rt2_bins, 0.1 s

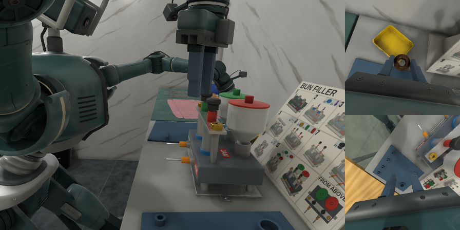R 392 -230 273, 0 0 -100, 54 84 0, 36. L 640 251 113, 61 1 -79, -1 -100 -2, 43. Base. Camera 336 -633 330, 2 97 -26, 100 -1 5

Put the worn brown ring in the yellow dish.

0 128 128 128 128 128 128 172 139 133 125 128 128 123 174 128 128 128
